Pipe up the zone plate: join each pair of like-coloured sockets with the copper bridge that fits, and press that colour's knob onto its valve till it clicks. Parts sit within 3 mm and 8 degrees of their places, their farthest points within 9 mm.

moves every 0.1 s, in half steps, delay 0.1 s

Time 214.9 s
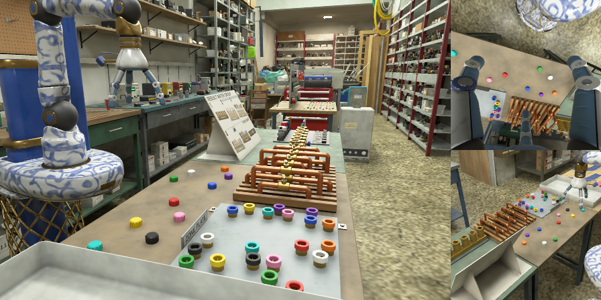C514 R431521485500600501552500585142t500418647i571541647m429541647e356451518

hold
R500494500
R500482500e500482500
R500466500e500464500
R500452500e500456500
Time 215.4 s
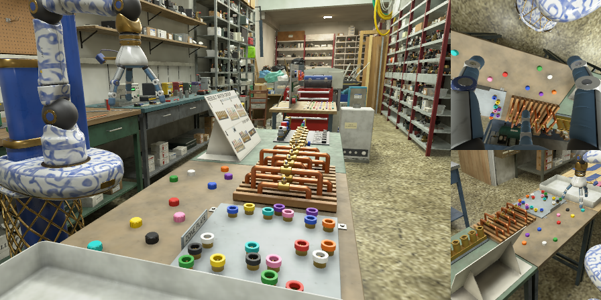C514 R431518485500600500552500585142t500418647i571541647m429541647e356450518

R500448500e500458500
R500452500e500458500
R500458500e500458500
R500460500e500458500
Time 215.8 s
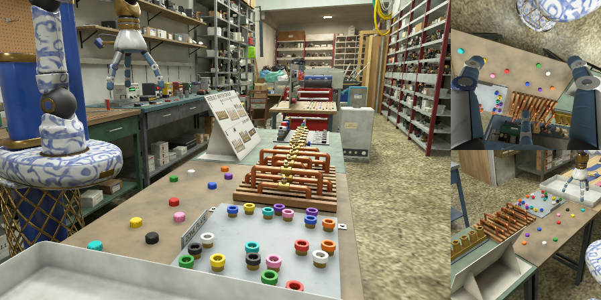C514 R431507485500600500552500585142t500418647i571541647m429541647e356439518

R500466500e500458500
R500480500e500468500
hold
hold
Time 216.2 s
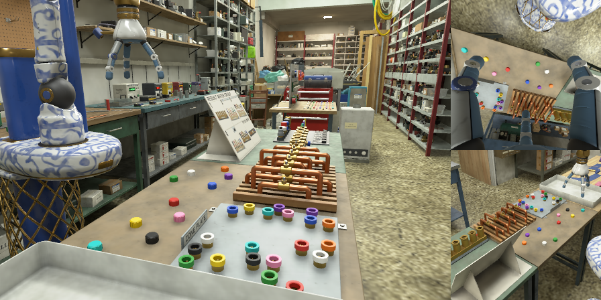C514 R431502485500600500552500585142t500418647i571541647m429541647e356432518

hold
hold
hold
B503500502
B509501506
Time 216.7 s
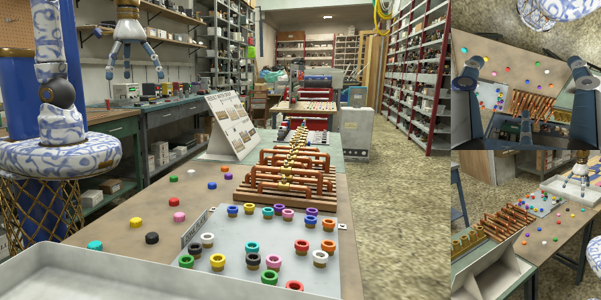C514 R431502485500600500552500586142t500418647i571541647m429541647e356432518

B517501511
B525502516
B531502521
B537503525
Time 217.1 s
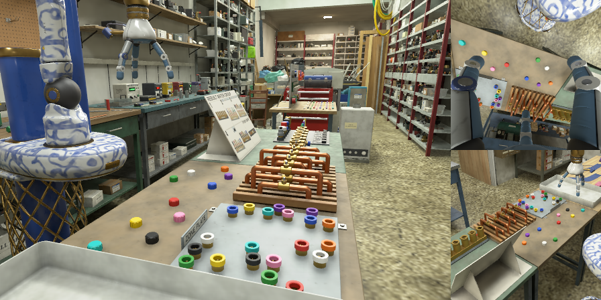C514 R439502484500600500549500587142t500418647i571541647m429541647e362432515

B541503527
R501500498 B544504529
B545504530
R500500500 B544504529
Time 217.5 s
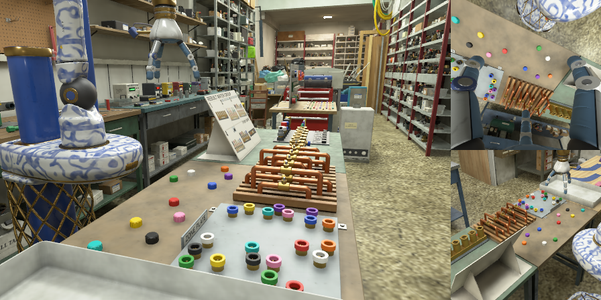C514 R459502485500600500541500591142t500418647i571541647m429541647e378432510

B542503528
B539503526
B534503523
B528502518
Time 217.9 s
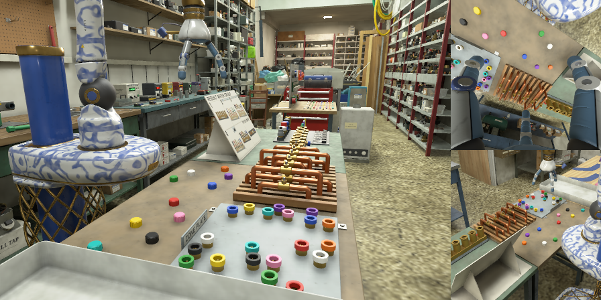C514 R478502487500600500534500594142t500418647i571541647m429541647e396432505

B521501513
B513501508
hold
hold
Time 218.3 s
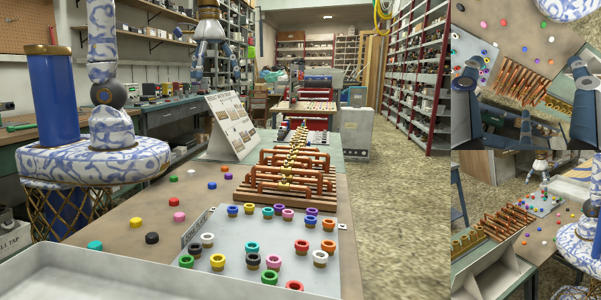C514 R487502488499600500530500595142t500418647i571541647m429541647e406432503

hold
hold
hold
hold
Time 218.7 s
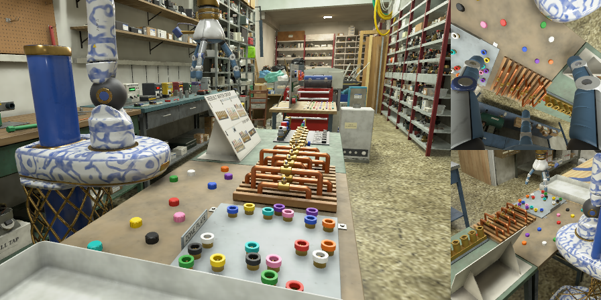C514 R486502488500600500531500595142t500418647i571541647m429541647e406432503

R500498500
R506494499t500506500i495497500m505497500
R513492499t500512500i490494500m510494500
R528502498t500511500i490494500m510494500
R541516497t500509499i491495499m509495499
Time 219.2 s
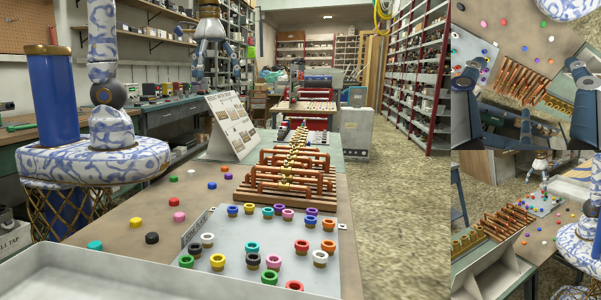C514 R487501488499600500530500595135t500425647i565538647m435538647e407432503

R554538496t500506500i491495500m509495500
R562552494t500505500i490495500m510495500
R569564495498500499500t500506500i490494500m510494500
R574570495t500507500i490494500m510494500
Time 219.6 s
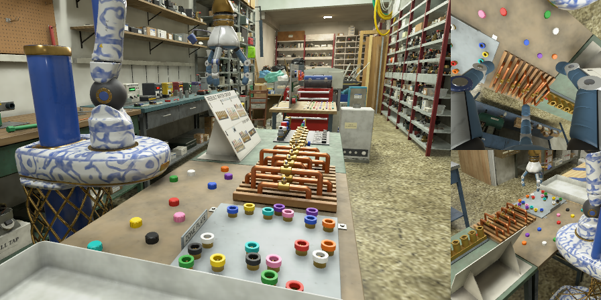C514 R500510487499600500531500595106t500436647i551530647m449530647e424435504

R574574495t500508500i490494500m510494500
R574576495t500508500i490494500m510494500
R574576495t500508500i490494500m510494500
R575574494t500508500i490494500m510494500
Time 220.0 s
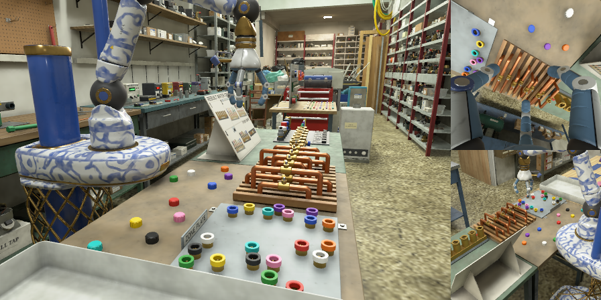C514 R514524486499600500531501595084t500444647i541524647m459524647e437439505

R572574494t500508500i490494500m510494500
R572576494497500498500t500511500i495497500m505497500
R574576495t500512500i496498500m504498500
R574572495t500512500
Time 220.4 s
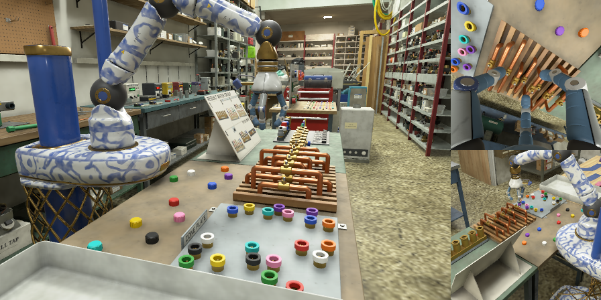C514 R529541485498600499531501595060t500455647i530517647m470517647e455450504

R567564495t500510497i484491494m516491494
R555554494t500502500i499500500m501500500
R538538497t500501501
R524522500i507504502m493504502
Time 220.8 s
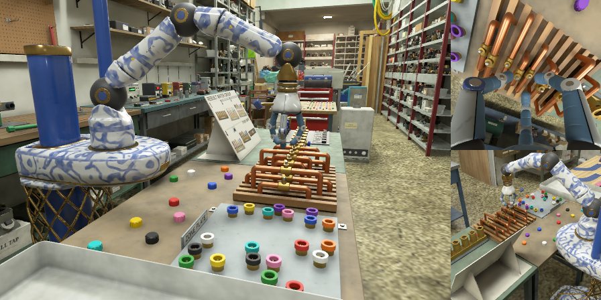C514 R544556483499600498531502595042t500467646i523514645m477514645e470465502

R510508500t500501500
hold
R500500500
hold
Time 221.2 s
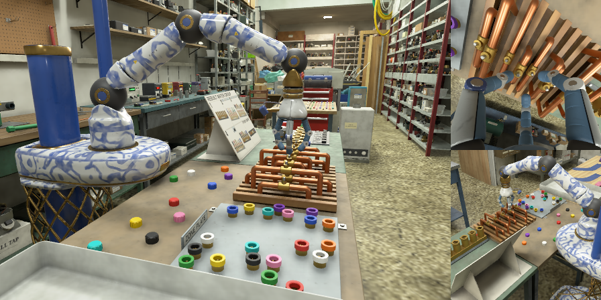C514 R546558483499600498531502595049t500468646i528516646m472516646e471467502

R500500500
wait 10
R500510500
R498524499
R500538500
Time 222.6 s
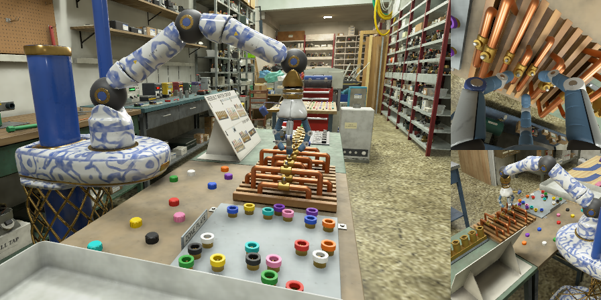C514 R546559483500600498531502595049t500468646i528516646m472516646e471467502

R502544501
R502536504e512516508
R501522506
R501510506500498500500
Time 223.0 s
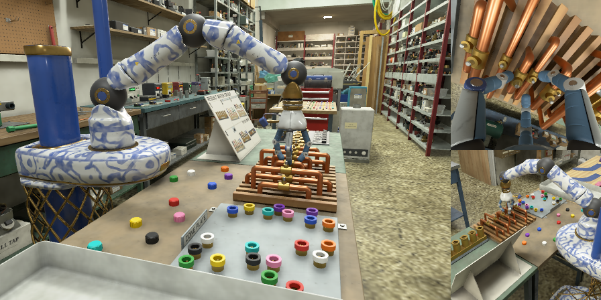C514 R546567484499600498531502595049t500468646i528516646m472516646e474470502

hold
hold
Ri498499500m502499500
Ri496497500m504497500
hold
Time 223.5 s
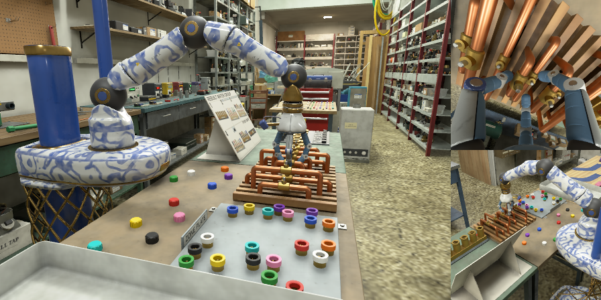C514 R546568484499600498530502595048t500467647i527516646m473516646e474471503

Ri496498500m504498500
Ri496498500m504498500
Ri496498500m504498500
Ri496498500m504498500
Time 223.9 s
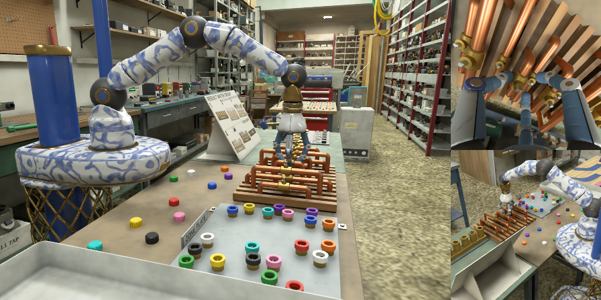C514 R546568484499600498530502595040t500467647i522513646m478513646e474471503

Ri496498500m504498500
Ri496498500m504498500
Ri496497500m504497500
Ri496497500m504497500
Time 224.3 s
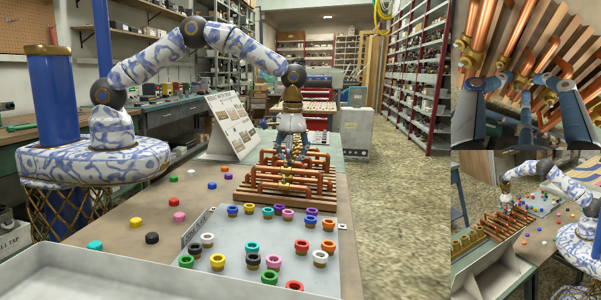C514 R546568484499600498530502595034t500467647i518511647m482511647e474471503

Ri496497500m504497500
Ri496498500m504498500
Ri496498500m504498500
Ri495498500m505498500
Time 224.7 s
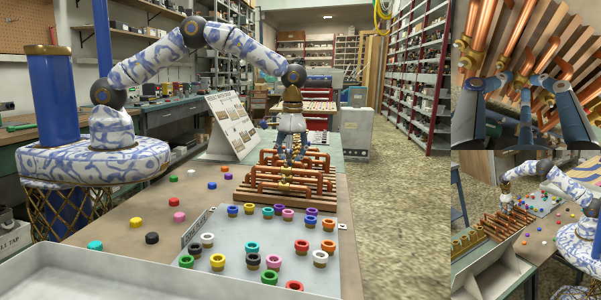C514 R546568484499600498530502595027t500467647i514508647m486508647e474471503

Ri495497500m505497500
Ri495497500m505497500
Ri495497500m505497500
Ri495497500m505497500
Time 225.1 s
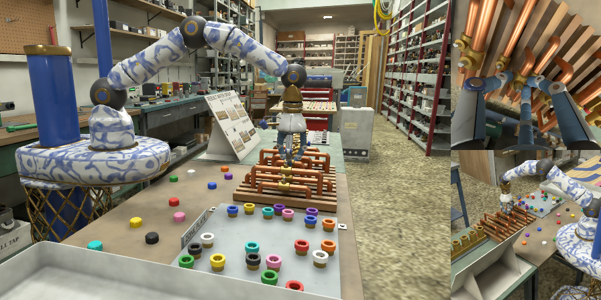C514 R546568484499600498530502595019t500467647i508505647m492505647e474471503

Rt500506499i494496496m506496496
Rt500514496i485491488m515491488
Rt500521492i476487480m524487480
Rt500522491i476487480m524487480
Rt500522491i475487480m525487480
R500498500
hold
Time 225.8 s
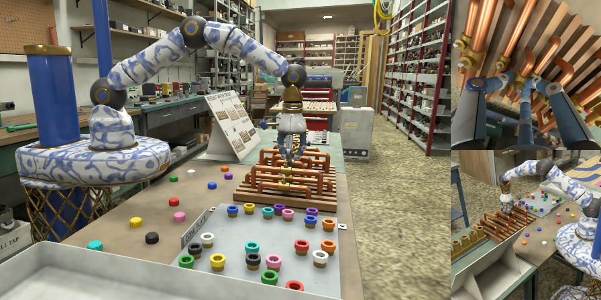C514 R546568484499600498530502595011t500470646i505502645m495502645e474471503

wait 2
R500488500
R500476500
R498462499
R498450499
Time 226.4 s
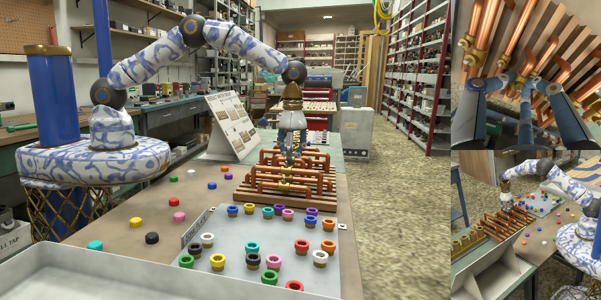C514 R547565484499600498530502595011t500470646i505502646m495502645e474470503

R499434494
R497420486
R494414469
R493414451503500499500
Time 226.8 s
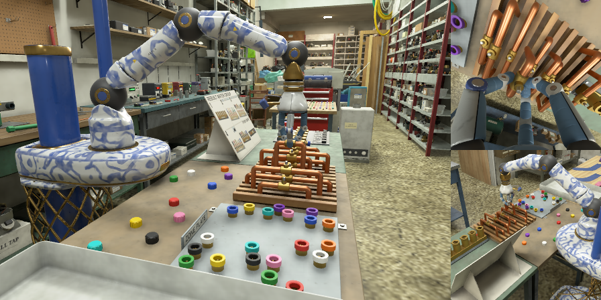C514 R546548481500600498530502595011t500470646i505502646m495502645e469464501

R492430431
R491450414503500499500
R490474406503500499500
R489492400504502498500
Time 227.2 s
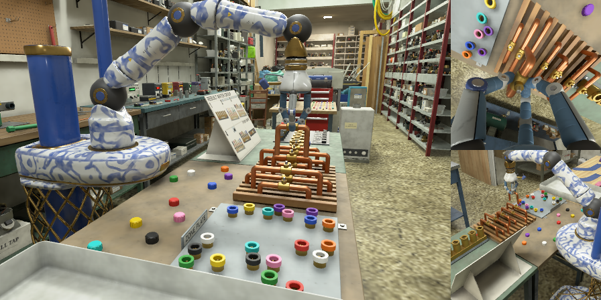C514 R544537464500600501530499595011t500470646i505502646m495502645e468464491

R490512406504502498500
R491534411503500499500
R493556419
R493570429501500498500
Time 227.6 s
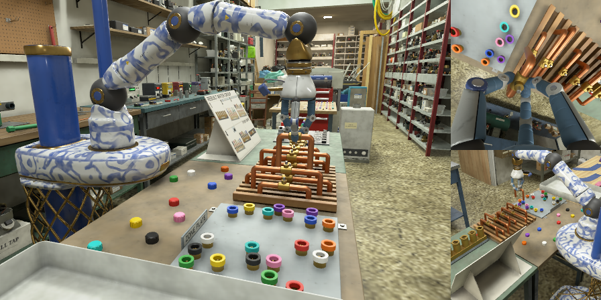C514 R542542447501600504530496595011t500470646i505502646m495502645e469468483

R494570445501500498500e513538470
R497560459501500498500e512534479
R499544473
R499526484
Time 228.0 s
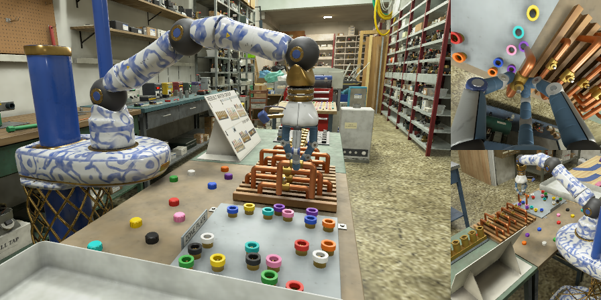C514 R541556436502600505530495595011t500470646i505502646m495502645e471477475

R497510493
R498502499
hold
hold
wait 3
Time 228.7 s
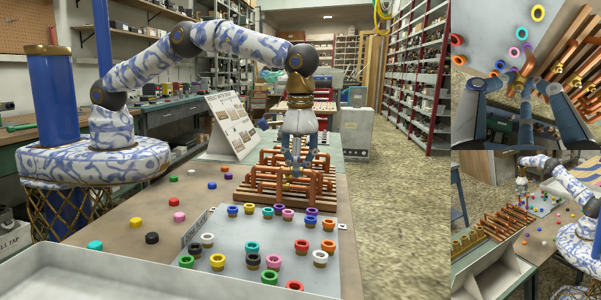C514 R541559434502600505530495595011t500470646i505502646m495502645e472479474

R500502500503500499500
R501504498506500499500
R499508497
R499510497503498499500
R500512500
